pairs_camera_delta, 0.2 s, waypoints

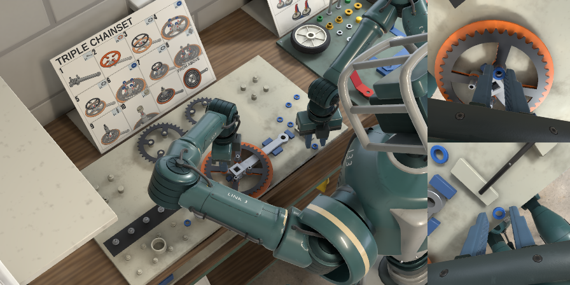R 278 -1 1605, 4 58 81, 99 -16 6, 30. L 27 54 1545, 4 59 81, 9 -81 58, 17. Base. Camera 1347, -4 -58 -81

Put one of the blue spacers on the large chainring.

R: position x=+0 y=+3 z=+4 grip=+1 | L: position x=+0 y=+3 z=+4 grip=-17 | base forward=+0 left=+0 turn_left=+0.0
